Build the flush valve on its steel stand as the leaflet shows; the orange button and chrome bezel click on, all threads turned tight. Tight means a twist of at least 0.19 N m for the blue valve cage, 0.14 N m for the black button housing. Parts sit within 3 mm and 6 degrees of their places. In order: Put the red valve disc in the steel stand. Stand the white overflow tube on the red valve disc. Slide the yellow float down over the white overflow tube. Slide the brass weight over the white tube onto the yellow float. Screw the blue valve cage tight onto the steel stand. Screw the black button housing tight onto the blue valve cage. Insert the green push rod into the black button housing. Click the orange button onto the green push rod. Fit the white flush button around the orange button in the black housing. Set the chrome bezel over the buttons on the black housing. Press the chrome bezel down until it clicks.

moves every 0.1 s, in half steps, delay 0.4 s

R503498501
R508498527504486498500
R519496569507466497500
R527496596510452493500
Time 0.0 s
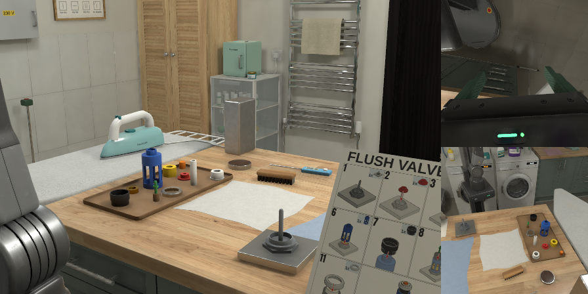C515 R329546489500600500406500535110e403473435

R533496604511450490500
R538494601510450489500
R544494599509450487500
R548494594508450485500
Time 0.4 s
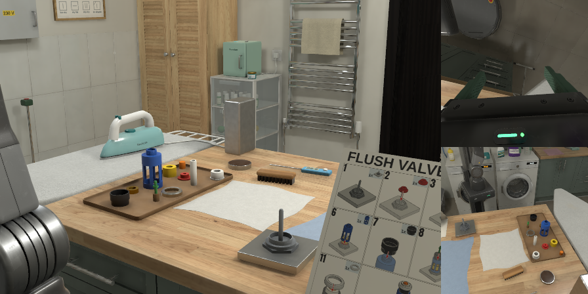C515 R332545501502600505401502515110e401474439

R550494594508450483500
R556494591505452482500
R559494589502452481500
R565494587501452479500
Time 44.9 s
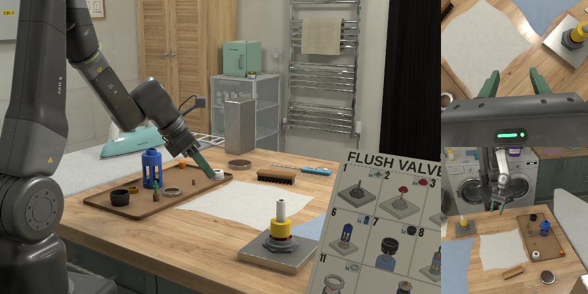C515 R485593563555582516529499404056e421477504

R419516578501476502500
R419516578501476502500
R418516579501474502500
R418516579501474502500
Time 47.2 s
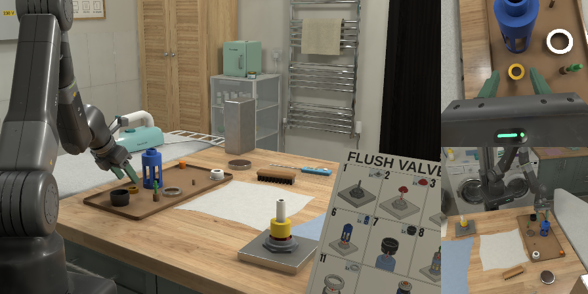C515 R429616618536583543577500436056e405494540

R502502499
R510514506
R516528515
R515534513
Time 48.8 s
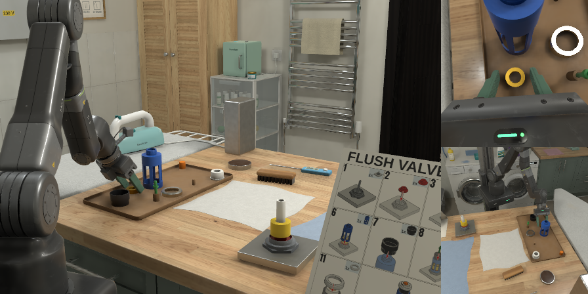C515 R432624620536583543577500436039e408499547

R501494497
R501470497
R504444494
R516420482500504500500
R531412468500510500500
R550424448500516500500
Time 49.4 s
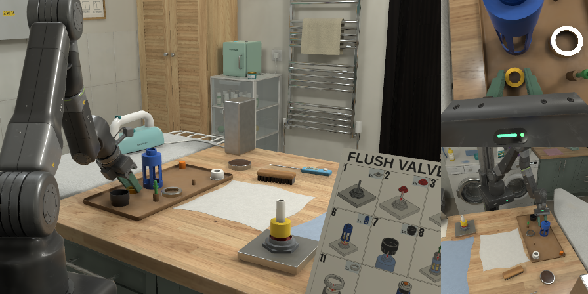C515 R432623620536583543577500436035e408498545

R565446432500522500500
R575462425500524500500
R578472421499526498500
R577476420499526498500
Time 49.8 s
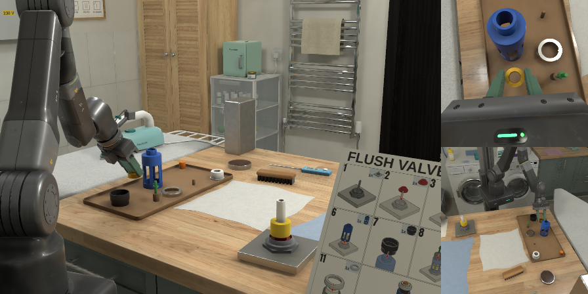C515 R437607616537583542574500433035e407488532

R577478420500526500500
R577478420500526500500
R576478418499526498500
R574476419499526498500
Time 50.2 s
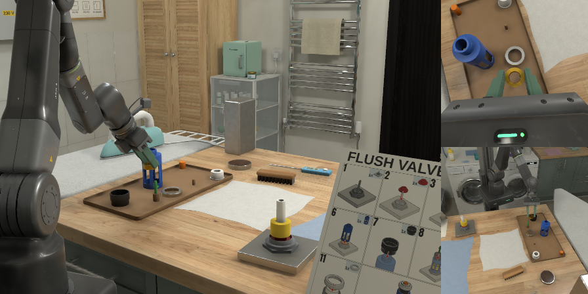C515 R453600600544583534561500421035e412482521

R575476420500526500500
R575478420500526500500
R575478420499526498500
R575478420499524498500
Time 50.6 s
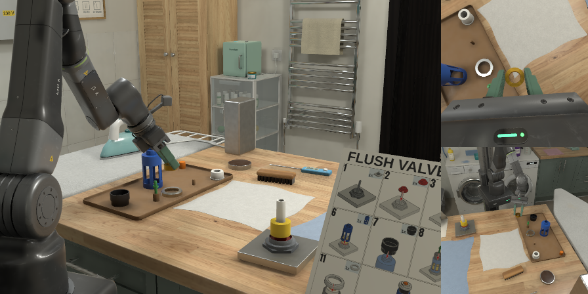C515 R469595583550583525545500411035e416478511

R575478420499524498500
R575480420500526500500
R575482420500526500500
R575486420499524498500
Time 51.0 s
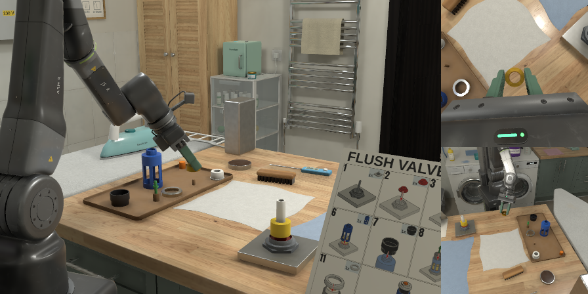C515 R485591566553583515528500404035e420476503

R574488419499522498500
R577492420499522498500
R577494420499520498500
R574498423499520498500
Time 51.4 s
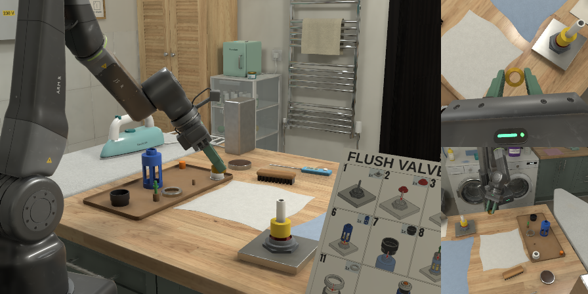C515 R501587549555583506510500400035e424475498

R571500425500520500500
R562504433500516500500
R550508448499512498500
R531516468499508498500
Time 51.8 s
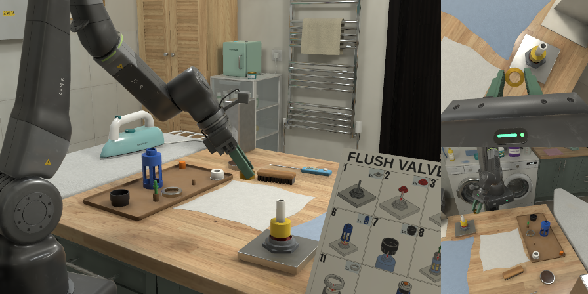C515 R518586532556583497494500400035e430476496

R517520483
R506512493500502500500
hold
hold
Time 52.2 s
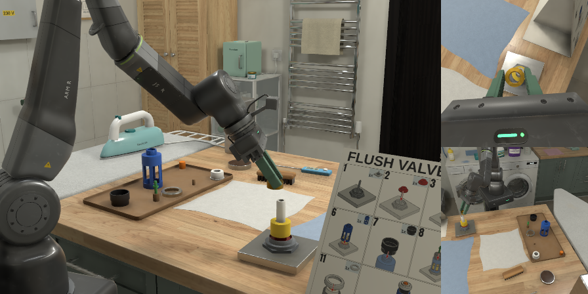C515 R530588519555583491483500401035e437478495

hold
hold
hold
R495498503
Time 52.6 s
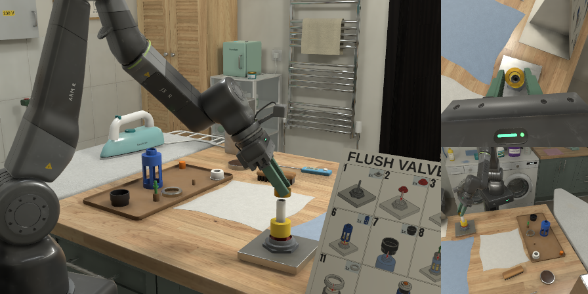C515 R531590517555583490482500402035e439479496

hold
R496500500499500498500
R497500499
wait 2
R497504499
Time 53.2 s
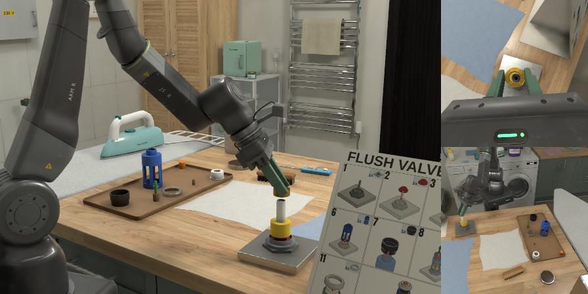C515 R531590518555583490482500402035e439479496

R497512499
R497518499
R497518499
R497518499
R497516499
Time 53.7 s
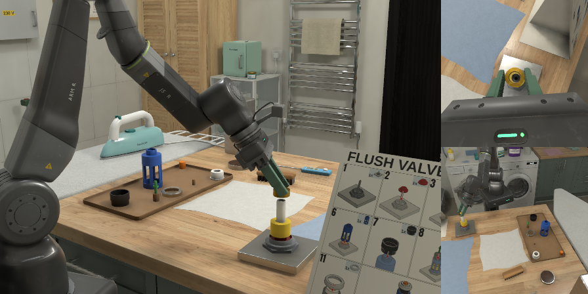C515 R531591518555583490482500402035e440479497

hold
hold
hold
R498520501
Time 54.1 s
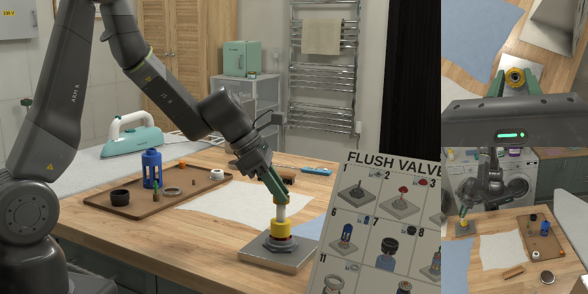C515 R531595518555583490482500402035e443480498

R498540501
R497544499
R497532499
R497518499
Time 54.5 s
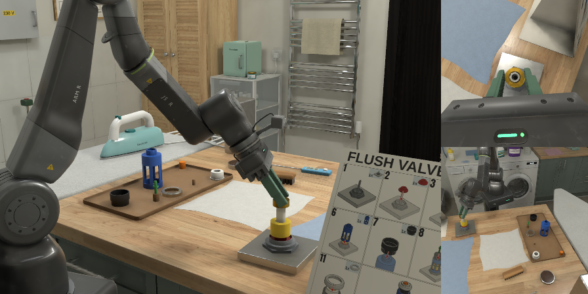C515 R531597518555583490482500402035e444481498

hold
hold
R497498499
R497498499500500500540
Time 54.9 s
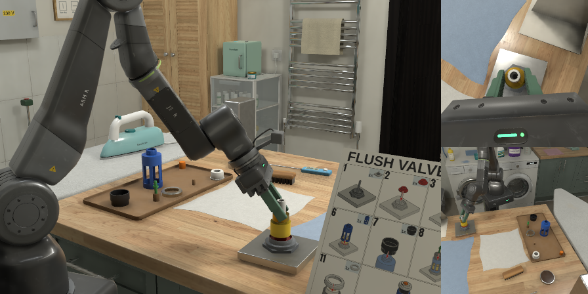C515 R531605518555583490482500402035e449484500

R497498499500500500540
R498498501500500500540
R498498501500500500536
hold
hold
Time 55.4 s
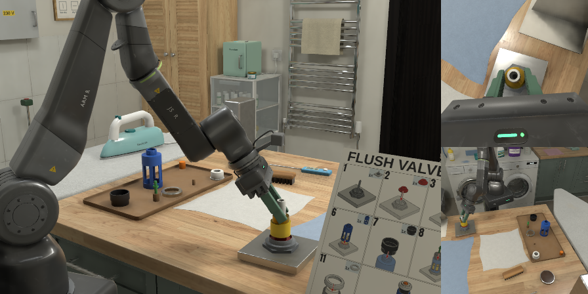C515 R531605518555583490482500402044e449484500

hold
hold
R497494499
R499470498
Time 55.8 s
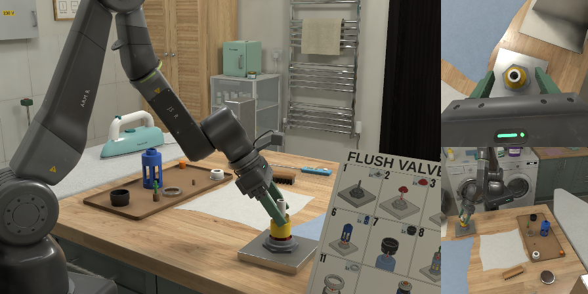C515 R531605518555583490482500402080e449484500

R497442499
R492414506500498500500
R483406519499496503500
R461432549497488508500
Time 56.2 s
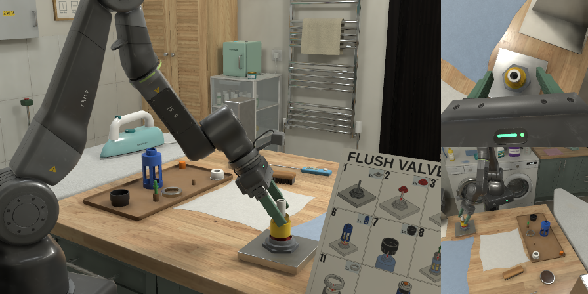C515 R531603518555583490482500402080e448483500

R443466576496480511500
R433490589494476511500
R432498591495476513500
R431502592495476513500
